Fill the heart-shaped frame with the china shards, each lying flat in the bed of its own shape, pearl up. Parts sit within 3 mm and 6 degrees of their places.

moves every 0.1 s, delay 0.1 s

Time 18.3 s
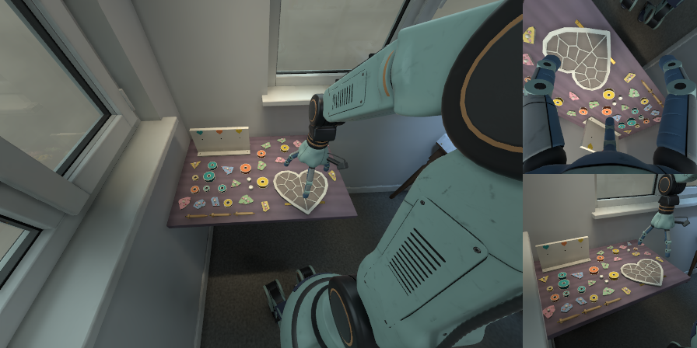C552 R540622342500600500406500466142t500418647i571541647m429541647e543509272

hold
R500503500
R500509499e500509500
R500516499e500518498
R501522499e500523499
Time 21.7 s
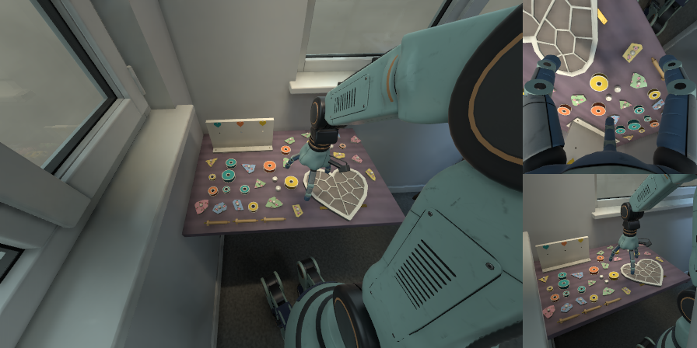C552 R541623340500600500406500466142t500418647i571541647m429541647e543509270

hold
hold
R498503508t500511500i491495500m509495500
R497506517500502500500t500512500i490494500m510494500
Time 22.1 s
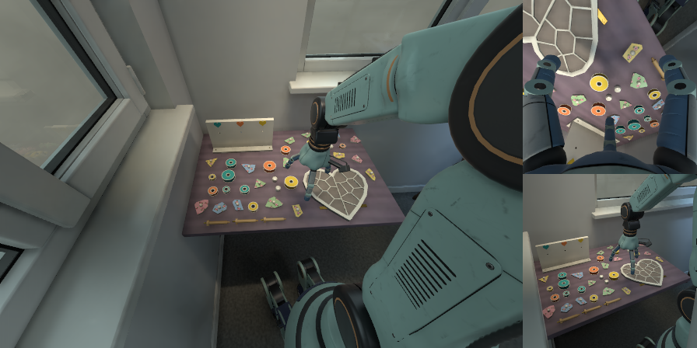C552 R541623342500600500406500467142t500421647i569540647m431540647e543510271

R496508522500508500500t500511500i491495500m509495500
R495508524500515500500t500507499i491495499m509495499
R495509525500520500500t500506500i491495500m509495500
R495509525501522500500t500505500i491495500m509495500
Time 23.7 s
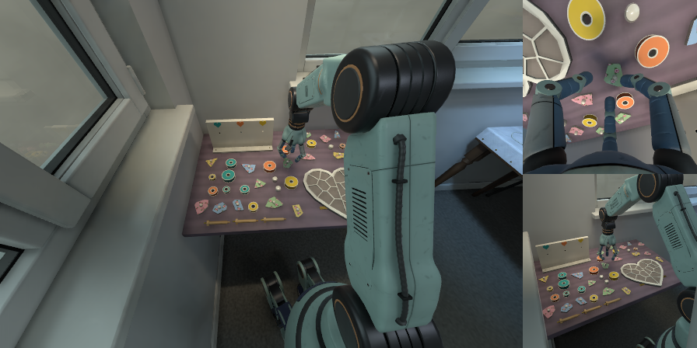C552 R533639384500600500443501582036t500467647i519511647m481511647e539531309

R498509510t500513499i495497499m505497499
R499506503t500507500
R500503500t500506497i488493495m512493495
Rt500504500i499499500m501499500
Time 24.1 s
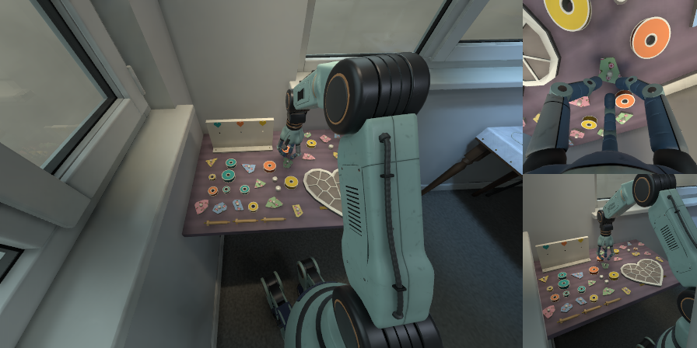C552 R532642386500600500446500584021t500479646i515509646m485509646e539534312

Rt500506498i493496497m507496497
R500500500t500513495i487492492m513492492
Rt500500501i501500500m499500500
Rt500497503i508504504m492505504
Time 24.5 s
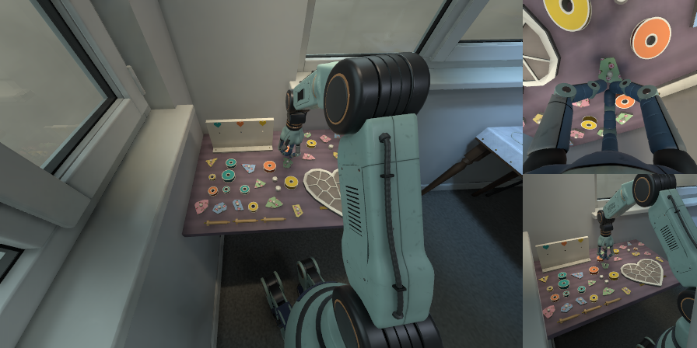C552 R532642386500600500445500584001t500488643i507502642m494502642e539534312

R500501500i508506504
R500508500500501500500
R500517499
R500522499
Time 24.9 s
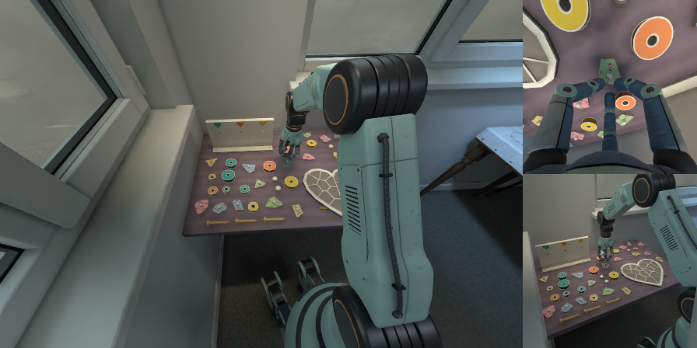C552 R532644386500600500446500584017t500483647i514508646m486508647e539535313

R500522500
R500518500
R499513500
R499507499
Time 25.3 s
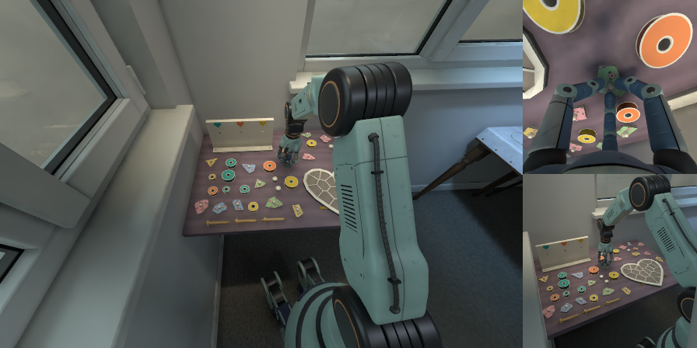C552 R532653386500600500446500584017t500483647i514508646m485509647e538538316

hold
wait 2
Rt500505500i496498500m505497500
hold
Rt500505500i496498500
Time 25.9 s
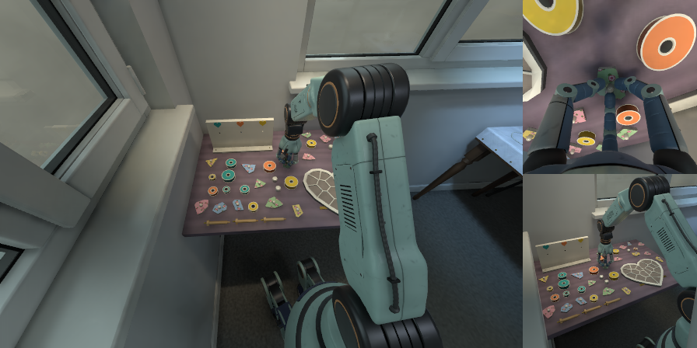C552 R532653386500600500446500584013t500486647i513507647m487508647e538539316

R500501500t500505500i496498500m500499500
Rt500501500i496498500
Rt500503498i496498498m505496497
Rt500506496i493495495m510494494
Rt500508495i491495494m513493493
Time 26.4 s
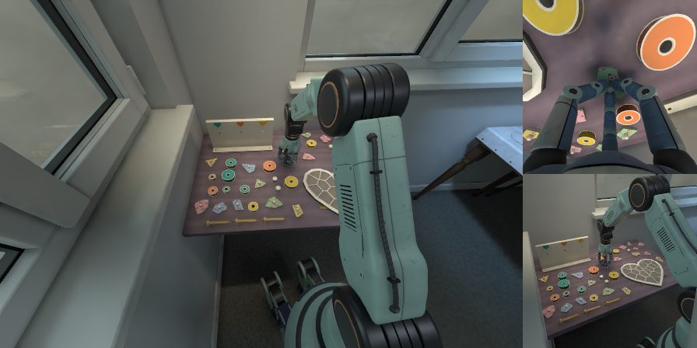C552 R532653386500600500446500584009t500488647i510506647m488507647e538539316

R501495500t500508496m511494494
R501485500t500505498i494497497m507496497
R507477495500496500500
R517472486500489500500
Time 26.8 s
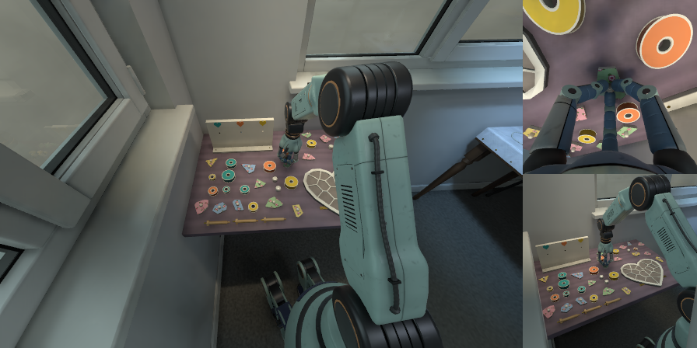C552 R533649386500600500445500584007t500489646i510506646m489507647e539536314

R528477477500483500500m508495496
R536488470500479500500
R541496467499475500500t500506497i493497496m509495495
R543499466499473500500t500507497i492496496m510494495
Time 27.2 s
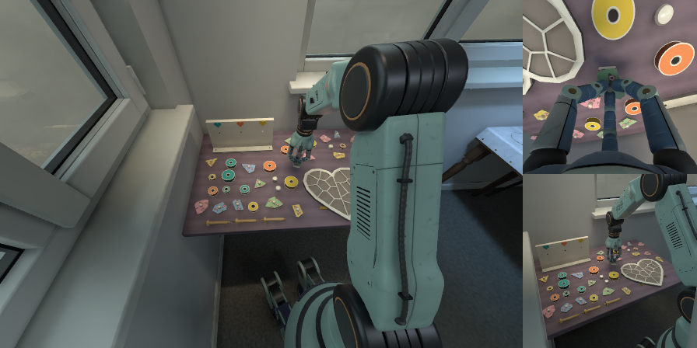C552 R545642375500600500425499566007t500489647i510506646m489506647e545526304

R542500466500471499500t500507496i491495495m511494494
R542501465500470499500
R542500465499471499500
R542500467499471499500
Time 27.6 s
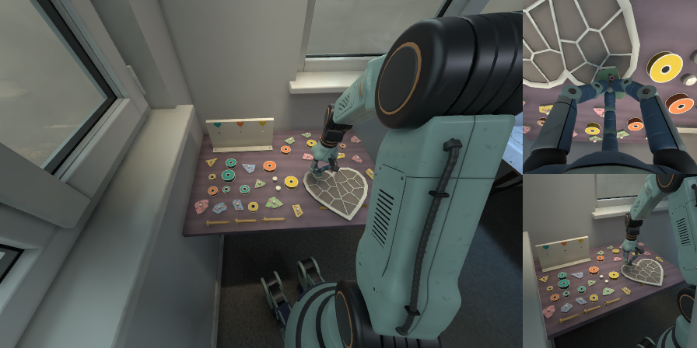C552 R561642362499600501406499534007t500489646i510506646m489506647e549521297

R541500467500473499500
R542500466500475499500
R539501468499478499500
R533504473499482499500
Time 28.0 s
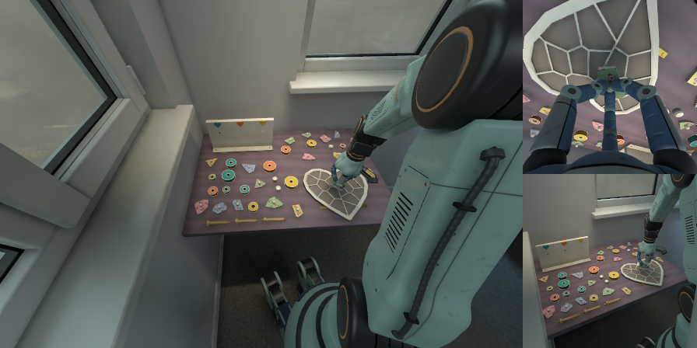C552 R579642346500600501400500494007t500489646i510506646m489506647e554517290

R525507480500488500500
R516511488500494500500
R509512494499497499500t500506498i492497496m509494496
R503510498499499499500t500505498i494498496m507495496
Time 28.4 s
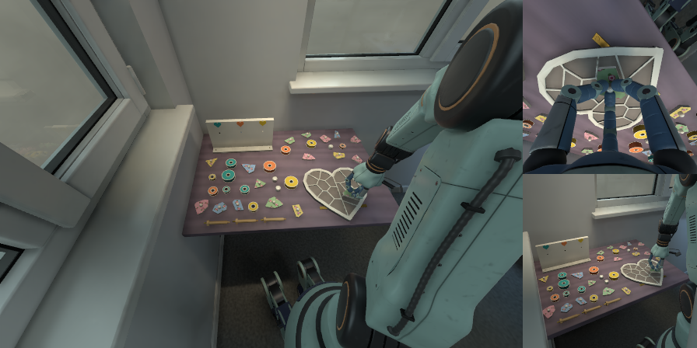C552 R591645337499600500403499475007t500489646i510506646m489506647e558517290

R500506500
R499503500
R500502500
hold
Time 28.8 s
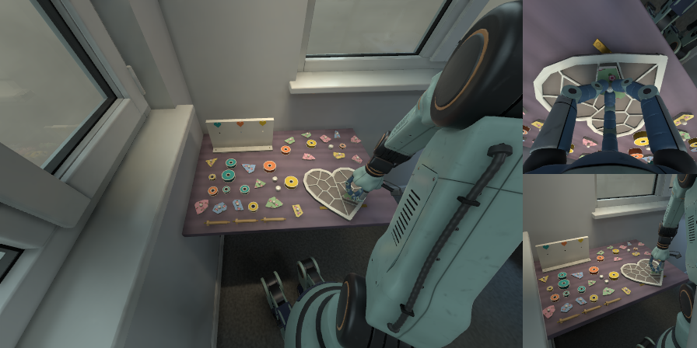C552 R591648337500600500403500475007t500489647i510506646m489506647e559518291

R500501500
Ri493497497m508495495
Rm509495495
Rt500506497
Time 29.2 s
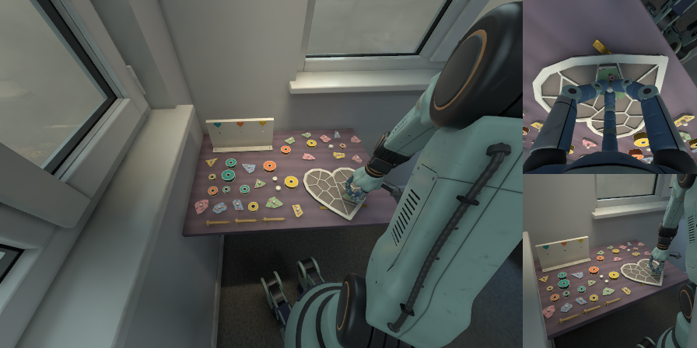C552 R591648337500600500403500475007t500489647i510506646m489506647e559518292

hold
R500501500i492496496
R500503499500499500500
R500504499m509494495
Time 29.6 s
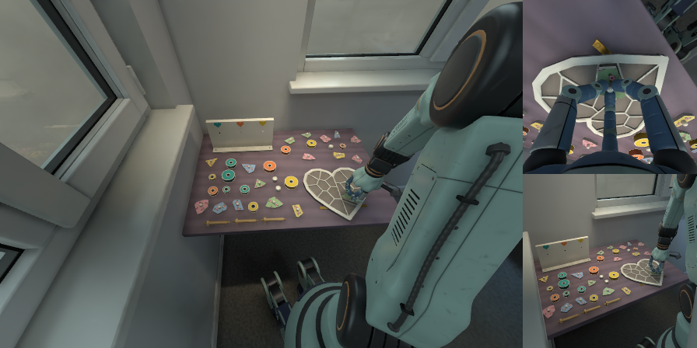C552 R591649337500600500403500475007t500489646i510506646m489506647e559518292

R500505499m510494495
R500505500
R500504500
R500503500
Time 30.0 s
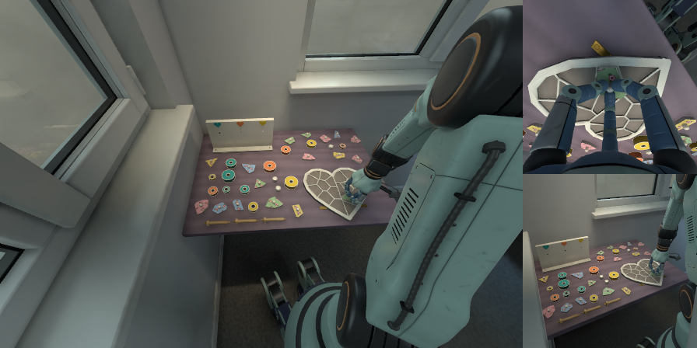C552 R591651336500600500403500474007t500489646i510506646m489506647e560519293

R499503500
Rt500507497i491496496
R500502500i491496495
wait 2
Rt500504498i495498498m505497497
Rt500499500i500500501m501500500
Rt500498500i502501500m498501500
Rt500496500i504502500m496502500
Rt500496500
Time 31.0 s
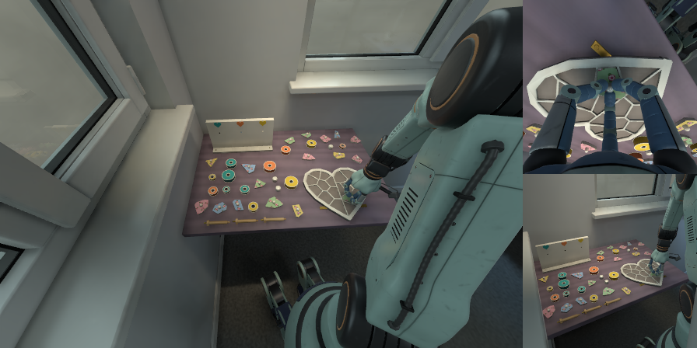C552 R591651336500600500403500474009t500488647i511506646m489507647e560519294

hold
Rm497502501
Rt500497501i502502500
R500500500t500497501m497502501
Rt500497501i502502500
R500494500i500500501
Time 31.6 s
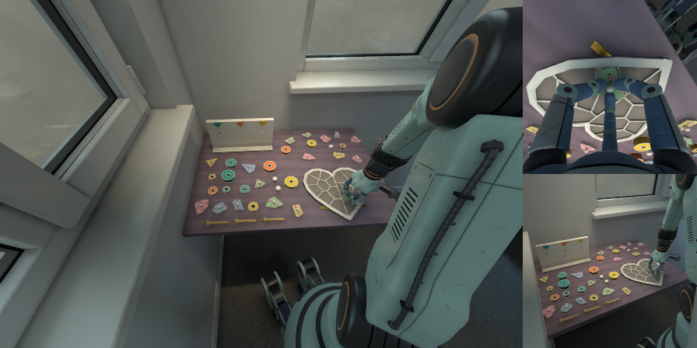C552 R591651336500600500403500474016t500484646i514508646m486508646e560519294

R500484501t500498501i499499500
R506477506500504500500t500499500i499499500m500500501
R516473515500509500500t500501500m501499500
R526477526500515500500
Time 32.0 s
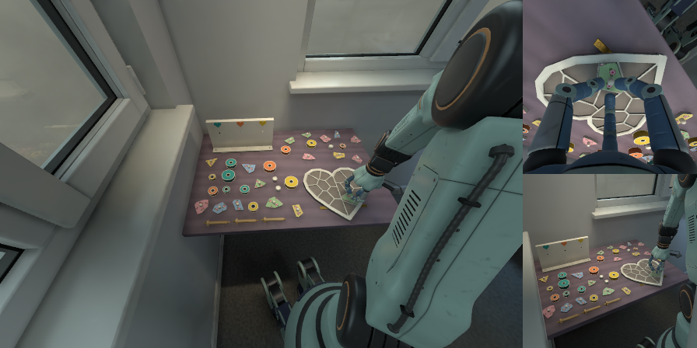C552 R592646337500600500403500476019t500482647i514508646m484509647e559517291

R533489533500519500500t500501500
R538497537500521500500
R539500537500522500500
R538500536501521500500i500500501
